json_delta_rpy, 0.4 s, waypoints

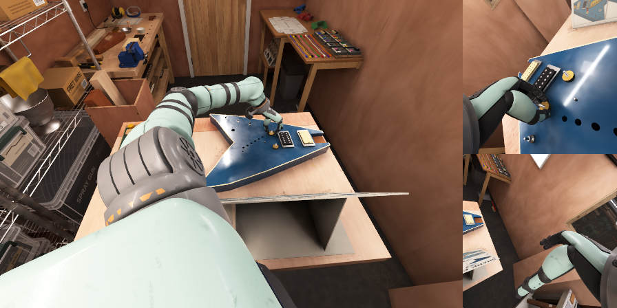R 341 38 574, 0 0 -100, 100 0 0, 81, tips 13 -10 103, 18 89 104, 3 90 105. L 468 509 55, -1 -1 -100, -81 59 0, 12, tips 12 -27 104, 21 -51 106, 5 -53 105. Base. Head 60 49. Camera 32 71 605, 32 57 -75, 87 -50 0

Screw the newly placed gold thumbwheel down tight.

{"right": {"position": {"x": 1.2, "y": -0.5, "z": -0.3}}, "left": {"position": {"x": 1.9, "y": -1.2, "z": 0.4}, "rotation": {"roll": 0.0, "pitch": -0.6, "yaw": -30.4}, "grip": 0.00, "thumb": {"thumb_x": 2.6, "thumb_y": -18.3, "thumb_z": -6.8}, "index": {"index_x": -2.7, "index_y": 11.0, "index_z": -4.0}, "middle": {"middle_x": -0.4, "middle_y": 8.1, "middle_z": -3.5}}, "base": {"forward": -0.1, "left": 0.1, "turn_left": 0.1}, "head": {"pan": -0.1, "tilt": -0.1}}
